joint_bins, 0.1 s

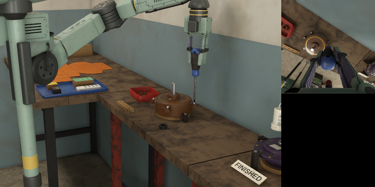R joints -9 112 79 76 69 105 -81, 695 -299 1020, -1 0 -100, 15 -99 0, 31. Torso joints 602. Base. Camera -400 -1068 1282, 69 66 -28, 69 -72 0

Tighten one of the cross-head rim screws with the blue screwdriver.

129 125 125 128 132 130 170 46 128 128 128 128
